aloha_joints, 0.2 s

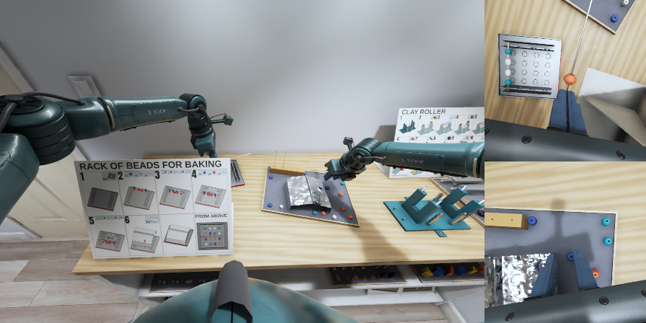R joints 94 54 -123 82 -97 40 32, 576 -371 78, 40 1 -92, 5 -100 1, 25. L joints 96 17 -110 62 -67 68 -46, 582 71 170, 2 -21 -98, -100 -7 0, 1. Torso joints 485. Base. Camera 114 -3 571, 76 -3 -65, -4 -100 0
[1.681, 0.292, -1.919, 1.090, -1.176, 1.192, -0.798, 0.01, 1.642, 0.939, -2.153, 1.432, -1.699, 0.692, 0.564, 0.23, 0.485, 0.000, 0.000, 0.000]

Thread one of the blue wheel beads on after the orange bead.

[1.681, 0.290, -1.919, 1.088, -1.175, 1.192, -0.798, 0.00, 1.608, 0.929, -2.150, 1.399, -1.693, 0.665, 0.547, 0.23, 0.485, 0.000, 0.000, 0.000]
